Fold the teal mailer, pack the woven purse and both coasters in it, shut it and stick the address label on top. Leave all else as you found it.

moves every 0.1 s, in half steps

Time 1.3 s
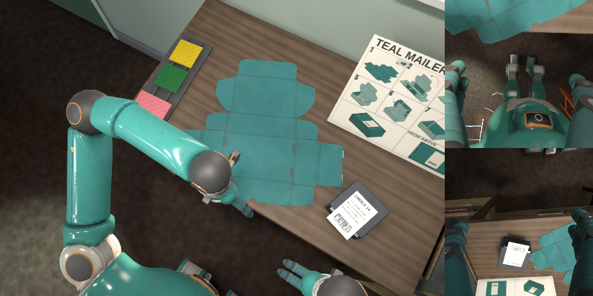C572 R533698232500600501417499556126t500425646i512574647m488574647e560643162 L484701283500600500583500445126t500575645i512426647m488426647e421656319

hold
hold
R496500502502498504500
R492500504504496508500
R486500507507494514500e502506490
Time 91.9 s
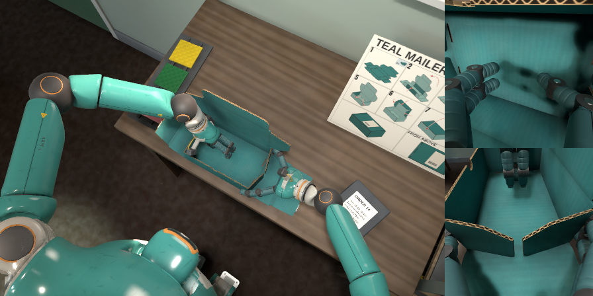C572 R506752310424543549554499584126t500419641i512579643m488577645e562698213 L478752329531594483420535549048t500532645i512467646m488467647e393664335

L498512496
L498490494t500518502i500495500m500496500
R502502502 L500458496498500500500t500527500i500487500m500487500
L504428500502500502500t500533496i500479500m500480500
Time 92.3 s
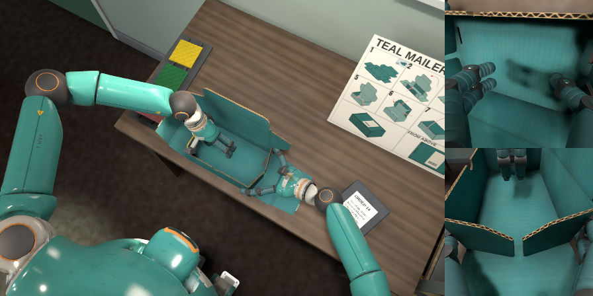C572 R506751311424543549554499584126t500419641i512579643m488577645e563698214 L478746328531594483420535549077t500554646i512460647m488460647e392662336

L508408498502498506500t500513498i500482500m500482500e504438496
L504404498502498508500t500499500
L488416507t500492501
L467432521498498500500
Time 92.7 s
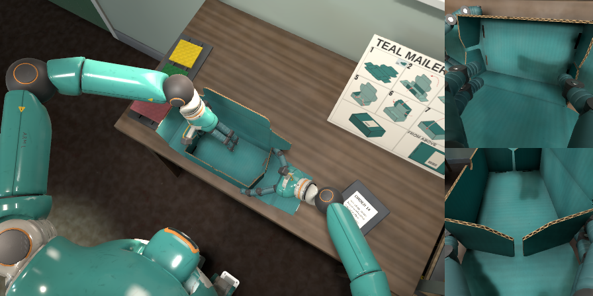C572 R506751310424543549554500584126t500419641i512579643m488577645e562698214 L477726329528595484418532548096t500558645i512445646m488445647e391649335

L438452539494498492500t500497500
L416468553491500486500
L408480556489502482500
Rt500516506 L408488556487500481500
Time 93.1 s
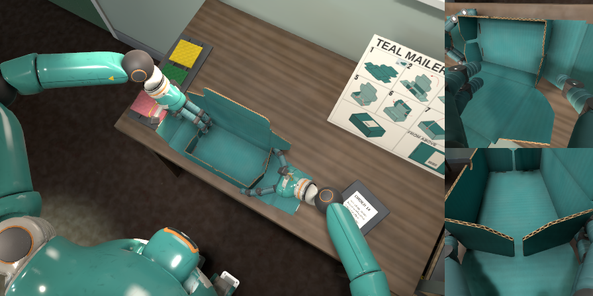C572 R506751310424543549554500584126t500419641i512579643m488577645e562698214 L459718340538590478423544546095t500557645i512445646m488445647e370648331

L416512551487500479500
L430536545487500477500
L463560526487500477500
Rt500512505i500498501m500480506 L494574506487500479500
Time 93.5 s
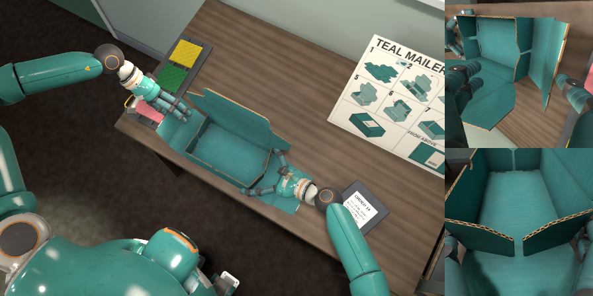C572 R506752310424543549554500584126t500419641i512579643m488577645e562698214 L447727347553579470431561540095t500557645i512445646m488445647e357655327

Rt500504502i500499501m500494503 L516568491489502484500
Rt500499500i500501500m500501500 L529552483493500488500
Rt500498499i500502499m500502499 L535532479494500492500
Rt500497498i500503498m500502498 L535514477496500494500
